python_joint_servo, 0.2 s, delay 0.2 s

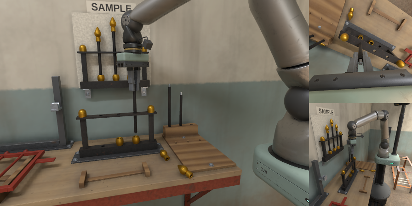R joints 13 23 -26 89 11 69 17, 485 -283 243, 1 -1 -100, 85 53 0, 11. Torso joints 479. Base. Camera 550 364 312, -21 -96 -19, -98 21 -1
arm.servo_j([0.221, 0.409, -0.462, 1.554, 0.187, 1.213, 0.301])
arm.gripper.move(0.011)
torso.move(0.479)
base.move(0.000, 0.000, 0.000)

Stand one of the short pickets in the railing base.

arm.servo_j([0.226, 0.433, -0.452, 1.614, 0.201, 1.132, 0.289])
arm.gripper.move(0.000)
